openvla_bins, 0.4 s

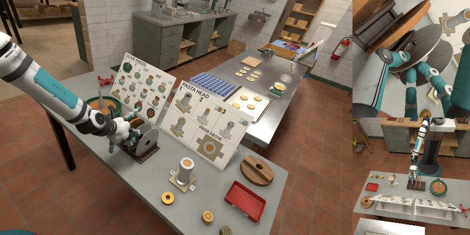R -196 76 821, 32 25 92, 78 48 -40, 19, tips 0 -16 147, 113 -37 129, 10 14 147, -11 14 146, -113 -37 129. Base. Camera 739, 14 -76 -63

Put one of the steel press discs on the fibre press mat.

132 131 139 128 128 128 7 128 133 128 128 128 128 125 124 128 130 124 128 128 128 128 128 128 128
